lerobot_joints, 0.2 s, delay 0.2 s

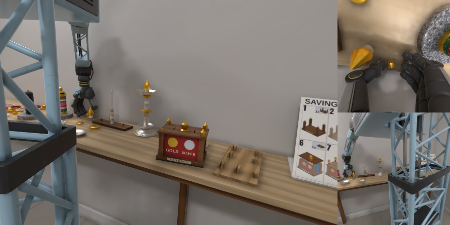R joints -15 88 8 48 -13 36 -54, 904 282 26, 14 4 -99, 19 98 7, 40, tips 0 -32 175, 30 31 178, 0 31 178, -30 31 178. Torso joints 787. Base. Camera -333 -328 363, 97 7 -23, 9 -99 6
{"j1.pos": -15.2, "j2.pos": 88.1, "j3.pos": 7.8, "j4.pos": 48.4, "j5.pos": -13.1, "j6.pos": 36.0, "j7.pos": -53.8, "grip.pos": 26, "thumb_x.pos": 0.0, "thumb_y.pos": -32.2, "thumb_z.pos": 175.3, "index_x.pos": 30.3, "index_y.pos": 31.0, "index_z.pos": 178.2, "middle_x.pos": 0.0, "middle_y.pos": 30.6, "middle_z.pos": 177.8, "ring_x.pos": -30.3, "ring_y.pos": 31.0, "ring_z.pos": 178.0, "t1.pos": 786.7, "forward.pos": 0.0, "left.pos": 0.0, "turn_left.pos": 0.0}

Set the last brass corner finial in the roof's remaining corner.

{"j1.pos": -15.1, "j2.pos": 88.0, "j3.pos": 8.0, "j4.pos": 48.7, "j5.pos": -13.1, "j6.pos": 35.7, "j7.pos": -53.9, "grip.pos": 16, "thumb_x.pos": 0.0, "thumb_y.pos": -23.0, "thumb_z.pos": 175.5, "index_x.pos": 30.3, "index_y.pos": 20.5, "index_z.pos": 178.2, "middle_x.pos": 0.0, "middle_y.pos": 20.6, "middle_z.pos": 177.8, "ring_x.pos": -30.3, "ring_y.pos": 20.2, "ring_z.pos": 178.0, "t1.pos": 786.1, "forward.pos": 0.1, "left.pos": 0.0, "turn_left.pos": 0.0}
